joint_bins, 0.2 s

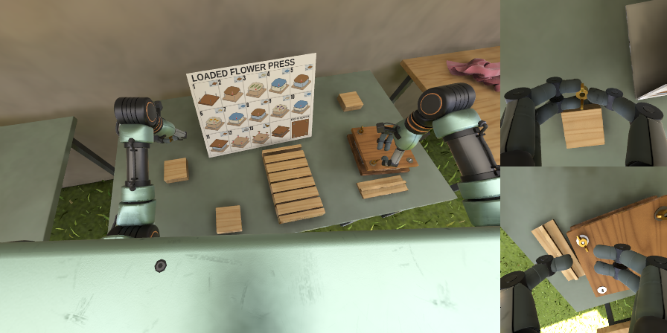R joints 5 50 105 52 -105 26, 429 -443 115, 0 0 -100, 97 -24 0, 24, tips 0 -22 129, 12 19 130, -12 20 131. L joints 12 5 107 5 -100 90, 533 261 87, 32 0 -95, -2 -100 -1, 5, tips 0 13 129, 12 -10 130, -12 -9 130. Torso joints 742. Base. Camera 116 -3 683, 45 -1 -89, -3 -100 0

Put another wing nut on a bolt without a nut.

128 128 128 128 128 128 49 128 128 128 128 128 128 128 128 128 112 126 154 126 134 199 0 128 128 128 128 128 128 128 128 128 128 128 128 128
